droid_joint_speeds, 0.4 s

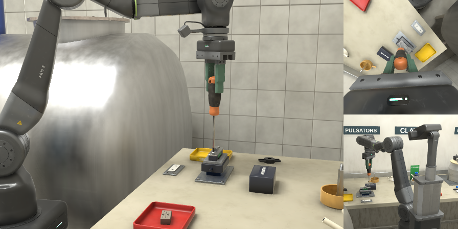R joints -23 30 56 0 93 -16, 582 147 247, 1 0 -100, -62 78 0, 31. Torso joints 318. Camera 661 -903 367, -18 97 -18, 98 18 0

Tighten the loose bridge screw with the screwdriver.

[-0.01, -0.01, 0.02, -0.02, -0.01, 2.14, 0.86, 0.000]
